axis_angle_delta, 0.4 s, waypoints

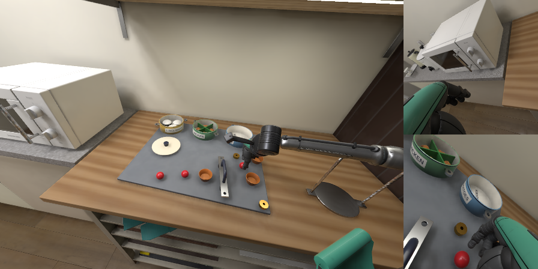R 443 -356 48, 0 0 -100, 84 -54 0, 23, tips 15 21 124, 15 73 126, 6 44 74, -10 40 66, -21 39 60. L 418 331 313, 0 0 -100, -98 -17 0, 96, tips 15 12 123, 21 -106 124, 4 -106 125, -13 -107 122, -28 -104 102. Base. Camera 150 -33 461, 74 -32 -59, -36 -93 5

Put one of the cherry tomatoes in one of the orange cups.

right position: 0.0 -0.1 -1.5; rotation: -0.46 -0.88 0.04 0.1; thumb: 0.0 0.0 0.0; index: 0.0 0.0 0.0; middle: 0.0 0.0 0.0; ring: 0.0 0.0 0.0; little: 0.0 0.0 0.0
left position: 0.0 0.0 0.0; rotation: -0.63 -0.06 -0.78 0.1
base: 0.0 0.0 0.0
